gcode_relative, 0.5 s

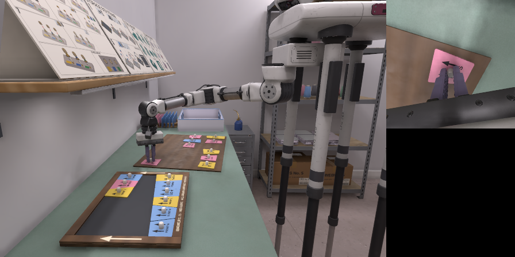R 772 -1 23, 0 0 -100, 93 38 0, 12. Base. Camera 553 1024 410, 3 -97 -23, -100 -3 -1

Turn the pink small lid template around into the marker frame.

G91 G1 X3.1 Y8.8 Z31.5 A0.0 B0.0 C-4.0 S0.0
